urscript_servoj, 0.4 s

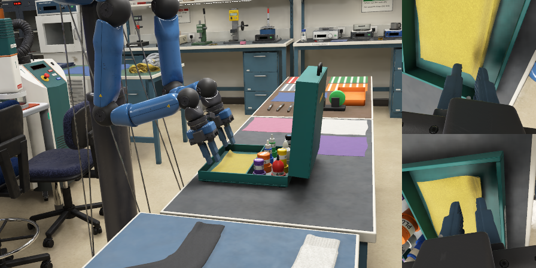R joints -2 -18 124 0 -86 92, 395 -208 66, 34 0 -94, -94 0 -34, 20. L joints -44 -3 111 -14 -93 -49, 395 -13 66, 34 0 -94, -94 1 -34, 20. Torso joints 737. Base. Camera 875 -1623 586, -33 90 -28, 94 33 -6
servoj([-0.0282, -0.3130, 2.1630, -0.0061, -1.5035, 1.6000]) # right
rq_move(201) # right
servoj([-0.7636, -0.0560, 1.9309, -0.2376, -1.6163, -0.8545]) # left
rq_move(201) # left
set_torso([0.737])
set_base([0.000, 0.000, 0.0000])

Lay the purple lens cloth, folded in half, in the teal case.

servoj([-0.0737, -0.2268, 2.2674, -0.0190, -1.7162, 1.6337]) # right
servoj([-0.7039, -0.0060, 2.0490, -0.2108, -1.7890, -0.9440]) # left
set_base([0.000, 0.000, 0.0002])
